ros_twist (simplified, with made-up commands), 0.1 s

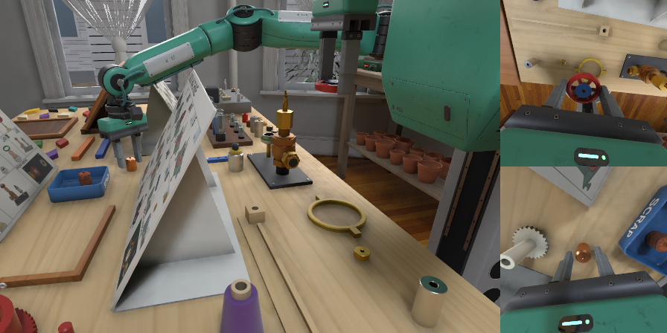R 768 -249 28, -1 0 -100, 74 67 -1, 40. L 382 118 272, -1 0 -100, 0 -100 0, 59. Base. Camera 607 578 344, -18 -90 -40, -98 20 0

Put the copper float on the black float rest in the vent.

right_twist: {linear: {x: 0.003, y: -0.003, z: -0.009}, angular: {x: 0.00, y: 0.00, z: 0.00}}
right_gripper: {position: 0.000}
left_twist: {linear: {x: 0.000, y: 0.000, z: 0.000}, angular: {x: 0.00, y: 0.00, z: 0.00}}
left_gripper: {position: 0.049}
cmd_vel: {linear: {x: 0.000, y: 0.000}, angular: {z: 0.00}}
